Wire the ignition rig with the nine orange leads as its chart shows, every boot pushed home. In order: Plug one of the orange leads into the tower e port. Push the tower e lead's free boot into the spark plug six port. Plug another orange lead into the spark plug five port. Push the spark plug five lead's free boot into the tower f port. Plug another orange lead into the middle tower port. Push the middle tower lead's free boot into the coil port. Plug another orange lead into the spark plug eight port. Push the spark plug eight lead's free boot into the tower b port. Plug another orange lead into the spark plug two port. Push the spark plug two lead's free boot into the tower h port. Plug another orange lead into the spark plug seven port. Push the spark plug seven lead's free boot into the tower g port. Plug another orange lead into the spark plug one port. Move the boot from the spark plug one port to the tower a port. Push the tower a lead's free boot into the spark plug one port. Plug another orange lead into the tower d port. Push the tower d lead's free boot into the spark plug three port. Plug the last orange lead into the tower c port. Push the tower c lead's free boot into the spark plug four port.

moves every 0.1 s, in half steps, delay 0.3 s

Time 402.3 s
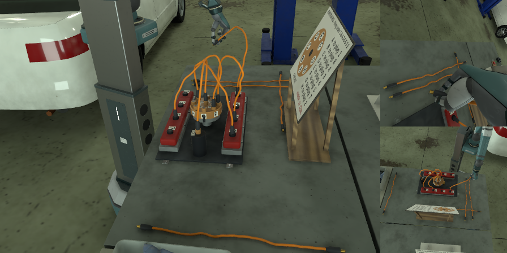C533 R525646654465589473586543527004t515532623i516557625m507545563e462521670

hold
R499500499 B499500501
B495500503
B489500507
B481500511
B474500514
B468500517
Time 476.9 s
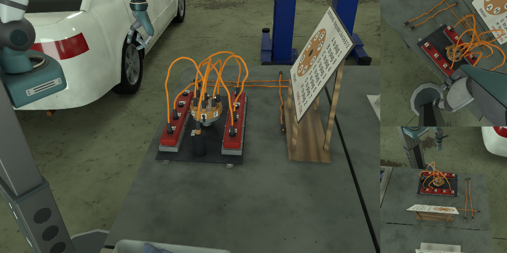C533 R442613579435576501575565490015t515526625i516568625m506543574e398501535

B566504559
B569504562
B571504562
B572504563
B570504562
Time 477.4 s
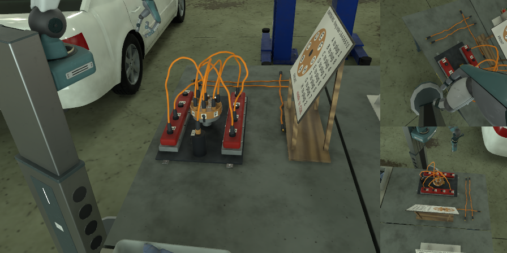C533 R444614619436576488576565505015t515526625i516568625m506543574e410501567

B567504559
B563503555
B557503550
B550502544
R500500497500500500500 B541502537
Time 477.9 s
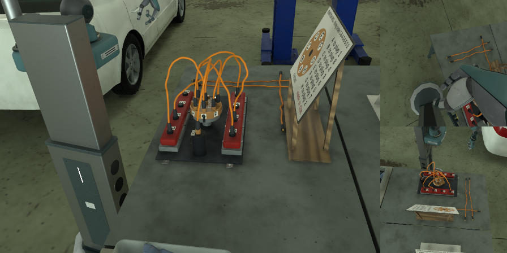C533 R438614664440576474573565521015t515526625i516568625m506543574e416501606

B532501528
B522501519
B511501509
R503498497
hold
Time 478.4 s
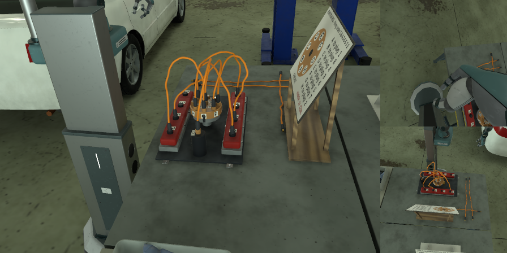C533 R430614688444576467570565530015t515526625i516568625m506543574e416501628

hold
hold
B500500500
R500504500
R500512497e500512500
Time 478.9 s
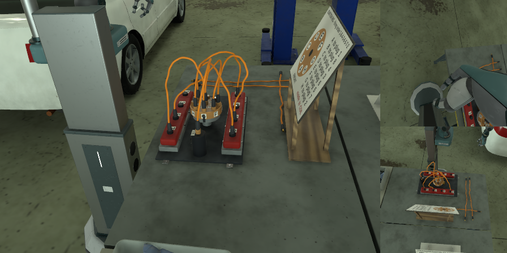C533 R430614688444576467569565531015t515526625i516568625m506543574e416501628

R500526500e499526499
R500538500e499540499
R500546500e501546501
R500554500e502548504
R500552500e502546504
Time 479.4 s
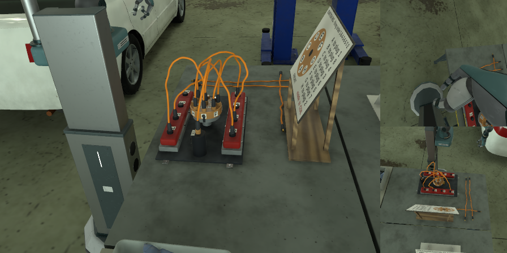C533 R431619688444576467570565531015t515526625i516568625m506543574e416506628

R500548500e501544501
R500544500e500542500
R500540500e499542499
R500540500e499542499
R500540500e499542499
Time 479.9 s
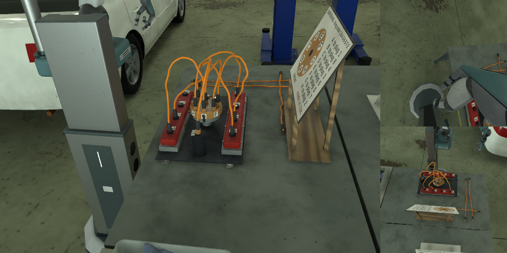C533 R430632688444576467569565531015t515526625i516568625m506543574e416518629

R500542500e500542500
R500542500e500542500
R500542500e500542500
R500542500e500542500
R500540500e500542500
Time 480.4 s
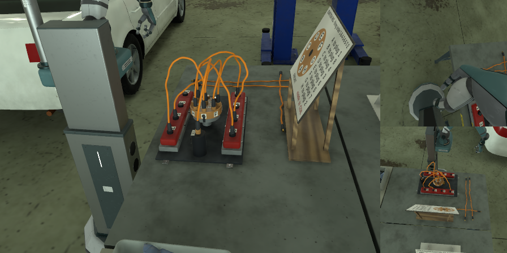C533 R430643688444576467569565531015t515526625i516568625m506543574e416528629

R500540500e500542500
R500534500e498540496
R500524500e498534493
R500512500e498518496
hold
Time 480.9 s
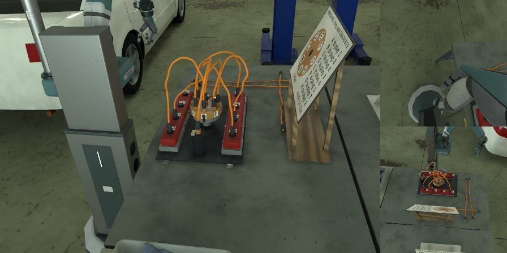C533 R430653688444576467569565531015t515526625i516568625m506543574e416539629

hold
hold
hold
R510504495497508500500t500499500i500501501
R519508490493516502500
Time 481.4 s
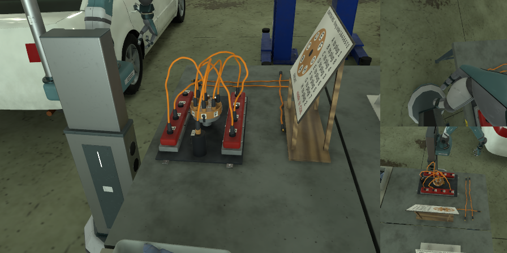C533 R430654688444576467570565531015t515526625i516568625m506543574e416541628

R532516488489526503500
R540520485486534504500
R551528479480544504500
R561532474478552504500
R568538469472560504500
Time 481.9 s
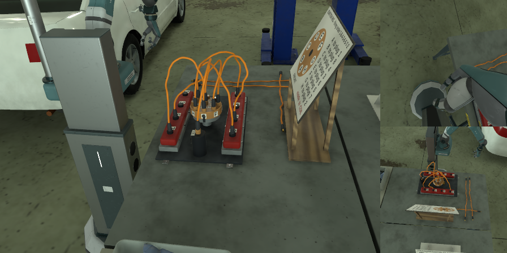C533 R435657687438573471572567517016t515525625i516569626m506543574e418543630

R572540468469564504500
R573542466468564503500
R573544466466564502500
R572544465463562502500
R575544465462562503500
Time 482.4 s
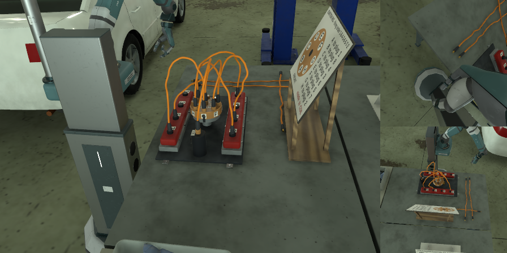C533 R454666678425565492562567459016t515525625i516569626m506543574e435553637

R577542462460560502500
R579544460459560501500
R580544462458558502500
R583544462455556502500
R580542465456550504500
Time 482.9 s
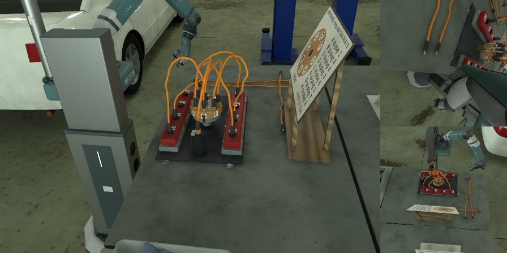C533 R473676670424564512528548417016t515525625i516569626m506543574e451567640

R572542468459544504500
R560542476465534503500
R549542482470526503500
R531538490482516502500
R514532494492508500500
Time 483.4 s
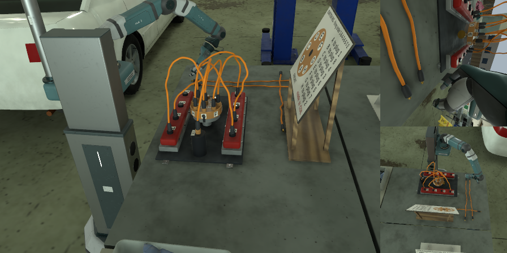C533 R495688660430569520482510402016t515525625i516569626m506543574e471599637

R503518500
R500506500
hold
R500500500500500500500
hold
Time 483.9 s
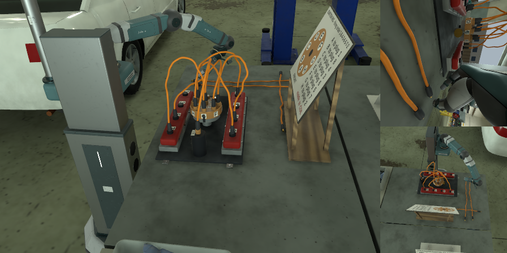C533 R499695658431570519475501403016t515525625i516569626m506543574e474612636

hold
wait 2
R497508500503498500500
R496518499504498498500
R496528499
R497532500
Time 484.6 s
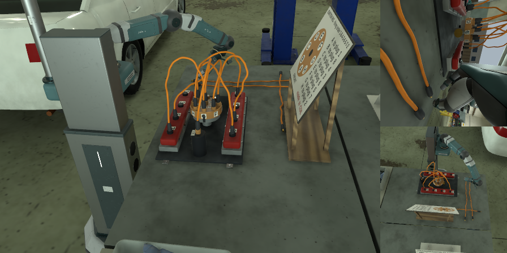C533 R499695658431570519475501403016t515525625i516569626m506543574e474612637

R499528501
R500520500
hold
hold
hold
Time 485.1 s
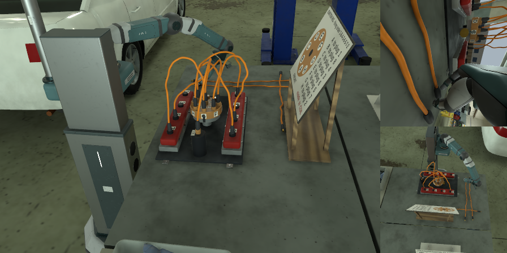C533 R498702658431570519476502403016t515525625i516569626m506543574e474616637

Rt500506500i500493500
hold
Rt500506499i500493499
Rt500506499i500492499
Rt500505500
Rt500499500i500499500
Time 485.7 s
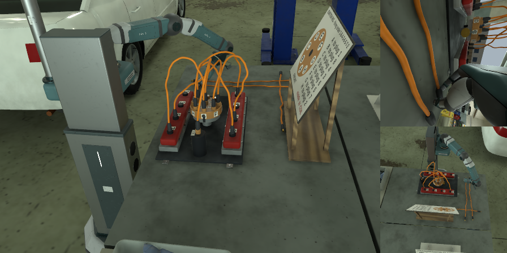C533 R498703658431570519475502403010t515529625i516565626m506543574e474616637

Rt500500499i500499499m500500499
Rm500500498
Rt500504499i500497499
Rm500500498
R500502500
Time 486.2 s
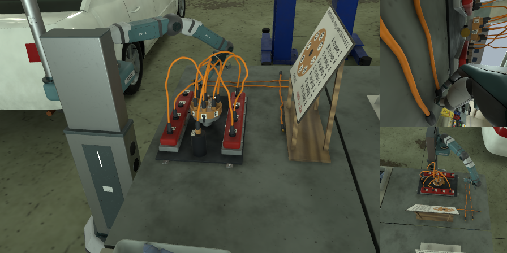C533 R498703658431570519475502403006t515531624i516560625m506544574e474616637

R500504500t500503500
R500506500
R500506500
R500506500
hold
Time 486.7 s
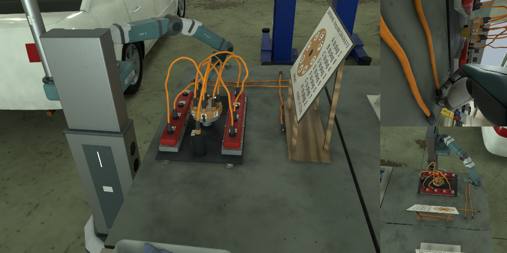C533 R498703658431570519475502403005t515532624i516560625m506544572e474617637

hold
Rt502511497i501490497m500500499
R500508500t503522493i503480493m500500497
Rt505532486i506470485
Rt506532485i507468484m500500497
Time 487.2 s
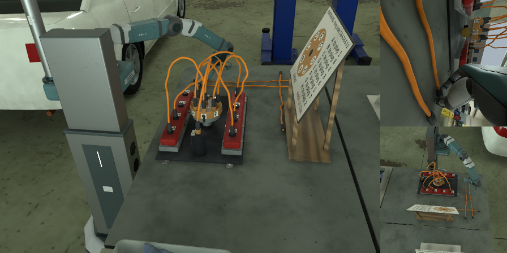C533 R499703658431570519475502403005t514531625i516560625m506544572e474617637

R499510501t506532485m500500497
Rm500500497
Rm500500497
Rm500500497
R499510499
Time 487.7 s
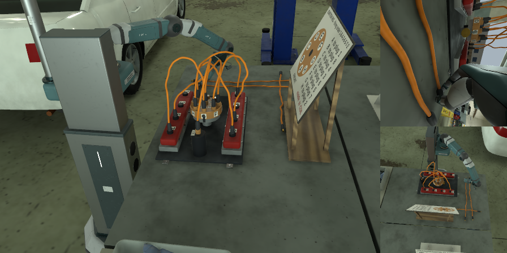C533 R499703658431570519475502403002t514535624i516559625m506544568e474618637

Rm500501498
hold
R499508499
R499498499503500500500
R498484496504500498500
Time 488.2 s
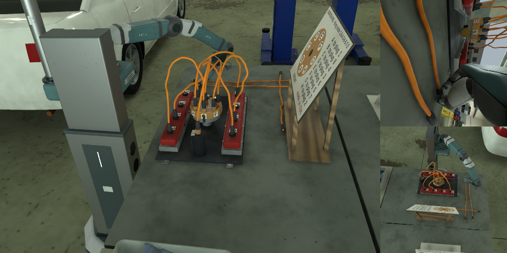C533 R499703658431570519475502403002t514535624i516559625m507545564e474618637

R501462490508498497500
R505442483515498495500
R508428467525496490500
R509420451535492485500
R509414436544486481500
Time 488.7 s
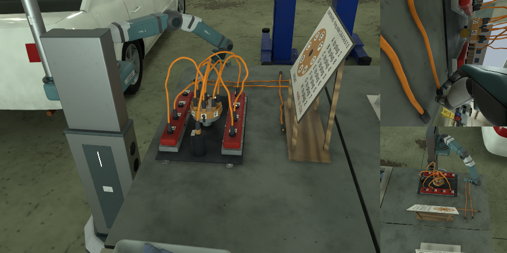C533 R499696657432570522477508403002t515535624i516559625m507545564e474606635

R510418423548482476500
R511426416549478472500
R510436415545474468500
R507450423537474468500
R506460433527478473500
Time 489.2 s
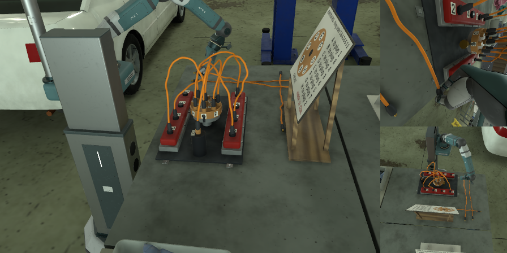C533 R502676639441569542494548413002t515535624i516559625m507545564e467569617

R506472449519482476500
R505480461513486482500
R502490480507492490500
hold
hold
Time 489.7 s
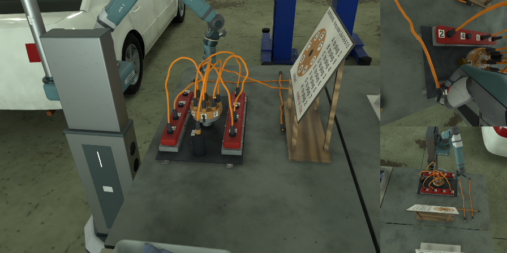C533 R504667623449571548522565427002t516535624i516559625m507545564e456554604

hold
hold
hold
R499500501
hold
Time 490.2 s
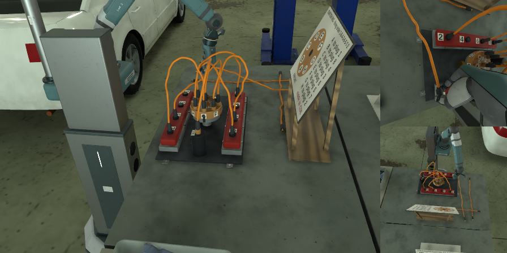C533 R505666622449572548525565428002t517535624i516559625m507545564e454551602

hold
Rt503530486i507467483m500500499
hold
hold
hold
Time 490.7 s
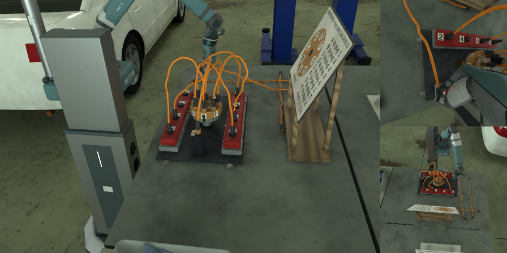C533 R504666622449572548525565428002t517535624i516559625m507545563e454551602

B502500502
B511500507
Rt501530486 B524500515
B537501523
B548501531
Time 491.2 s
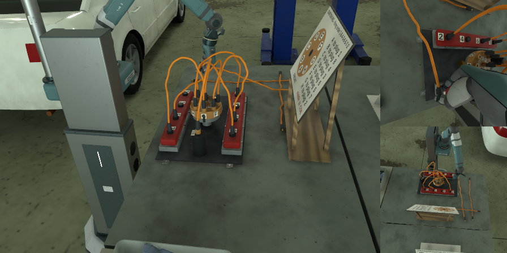C533 R504666623449572548525565429002t517535624i516559625m507545563e454551604

R497500506 B557502536
R499500504 B563502539
R499500504500498500500 B566502542
B566502541
B563502540
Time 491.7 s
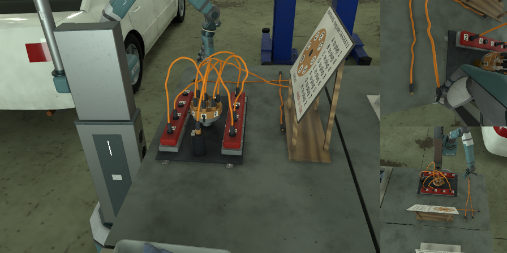C533 R503666661444572541533565432002t517535624i516559625m507545563e455551636

B556502536
B547502531
B536501523
B524501513
hold
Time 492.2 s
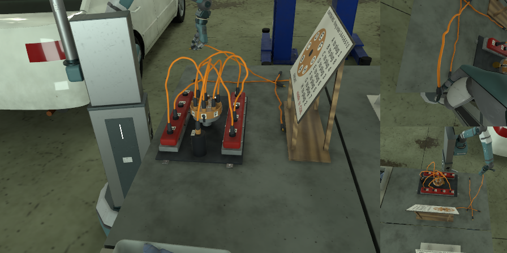C533 R496666702439572533542565437002t517535624i516559625m507545563e453551668

B503500496
R503498494 B502500486
Rt500530486i507466482 B504500475
B506500465
R501500499500502500500 B509500455
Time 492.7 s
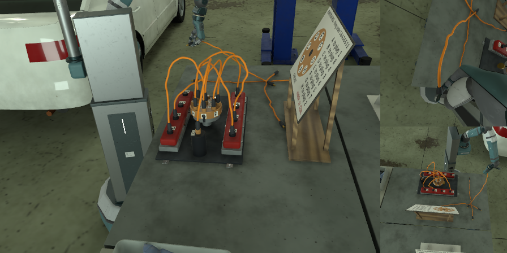C533 R494666712438572532544565438002t517535624i516559626m507545563e451551681

B511500447
B512500439
B513500432
B514499425
B515499420
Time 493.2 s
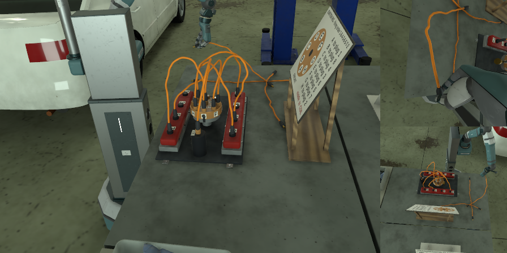C533 R505666701445572542532565431002t515535624i516559626m507545563e457551676

R500500500 B516499417
B517499416
B517499414
B516499414
B516499416
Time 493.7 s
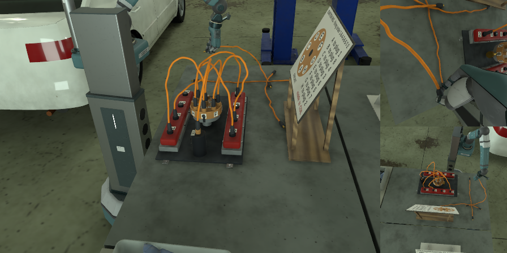C533 R517666680457572555514565425002t513535624i516559625m507545563e464551670

Rt507530486 B516499420
R500500500 B515499425
B513499430
B512499437
B511499445
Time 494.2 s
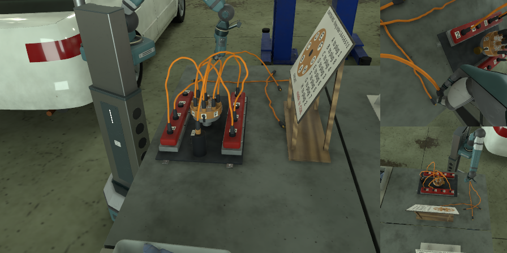C533 R525666653475572565491565425002t511535623i516559625m507545563e470551659

Rt509530486i506468483 B509500454
R500500503 B507500464
B505500474
B503500485
R501500501
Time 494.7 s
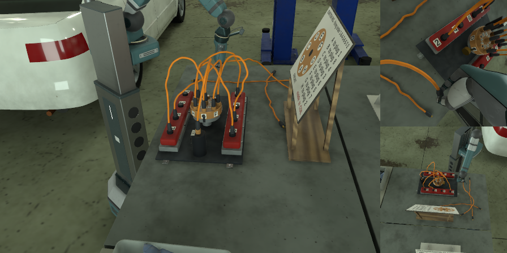C533 R525666633489572569475565428002t512535624i516559625m507545563e473551649

hold
hold
B500500500
hold
hold
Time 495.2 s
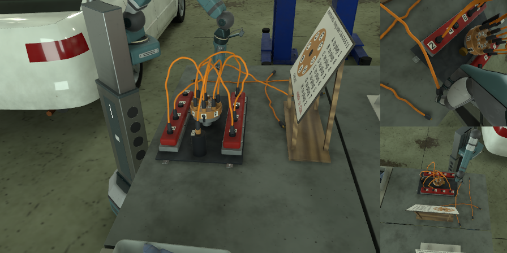C533 R524666631491572569473565429003t515534624i516559625m507545563e473551648

hold
hold
hold
hold
hold
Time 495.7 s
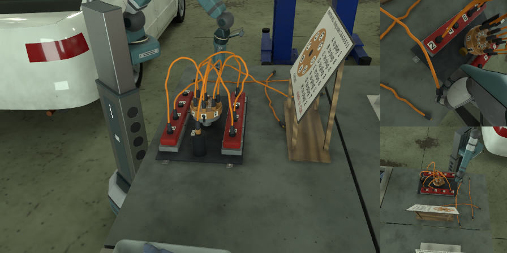C533 R524666631491572569473565429003t516534624i516559625m507545563e473551648

hold
hold
R492500509
R481502518501498501500
R466502532502498504500
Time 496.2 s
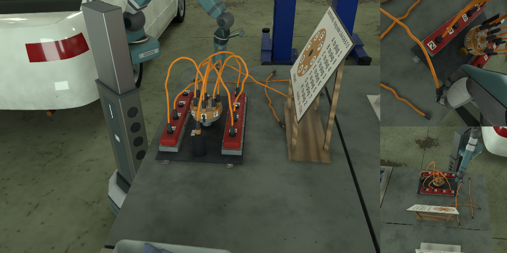C533 R524666631491572569473565429003t516534624i516559625m507545563e473551648

R455502541502498504500
R440504551503498505500
R428504556502496507500
R417504557502498507500
R412502547503500505500
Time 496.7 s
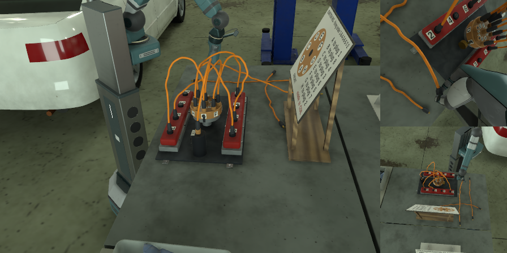C533 R517667638489571570473565429003t516534624i516559625m507545563e471549650

R405500528502506504500
R402496504500514500500
R412490469497524495500
R427484440494532489500
R452482419489534485500
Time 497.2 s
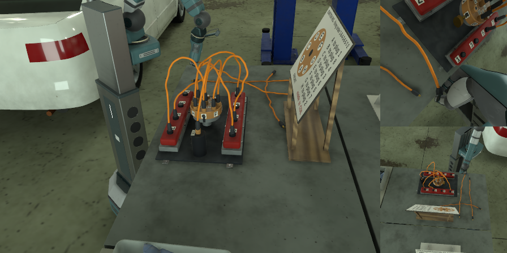C533 R491667648489569571468565431003t516534624i516559625m507545563e457540657

R473482411486532482500
R489482407481526480500
R501482406476520479500
R508484405473516479500
R510488402471512479500
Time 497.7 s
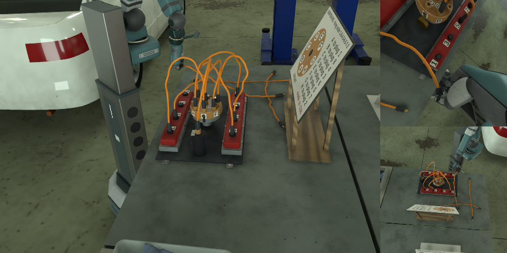C533 R479664630515574565459565436003t516534624i516559625m507545563e444536656

R512490400466510478500
R510492399462508477500
R510496399459506477500
R512500400455504475500
R512506406452504476500
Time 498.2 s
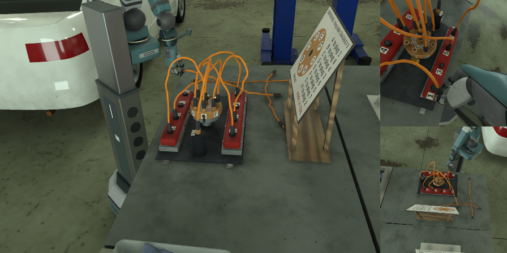C533 R482660602539583539463553424003t516534624i516559625m507545563e438535654

R512512412452502476500
R516516420452502478500
R522518428452500478500
R525516439458500481500
R523516451467500483500
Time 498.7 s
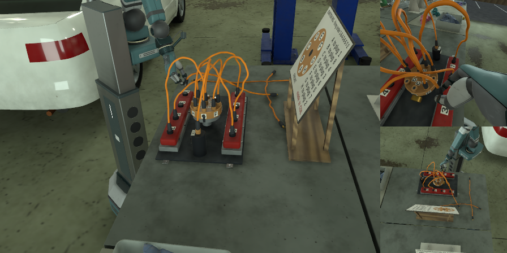C533 R487662578556582505470527409003t516534624i516559625m507545563e441539644

R518516465474500487500t503532485i506467483
R513516479483500492500
R508510491491500495500
hold
hold
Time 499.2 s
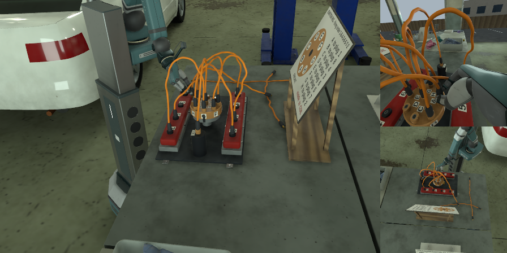C533 R492666566566574485472505404003t514534624i516559625m507545563e447546633

hold
hold
hold
hold
hold
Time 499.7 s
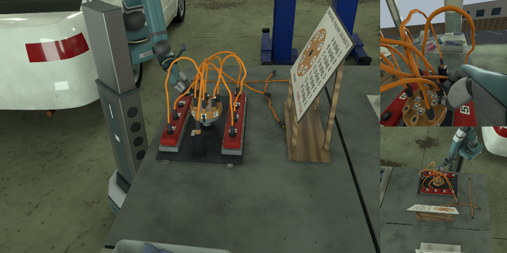C533 R492667565567572483472504404002t510535623i516559626m507545563e448548630

hold
hold
hold
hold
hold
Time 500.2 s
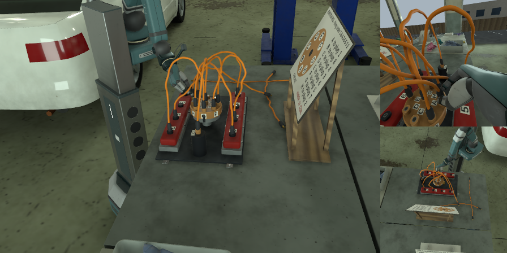C533 R492667565567572483472504404002t509535623i517558626m507545563e448548630

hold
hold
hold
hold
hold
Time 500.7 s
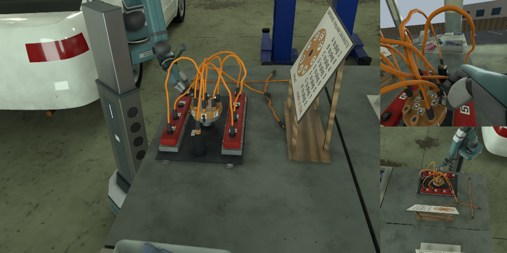C533 R492667565567572483472504404002t509535623i517558626m507545563e448548630

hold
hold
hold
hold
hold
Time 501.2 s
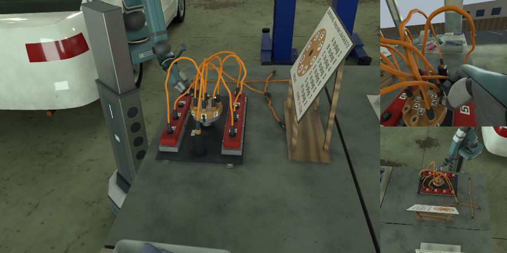C533 R492667565567572483472504404001t509535623i517558626m507545563e448548630

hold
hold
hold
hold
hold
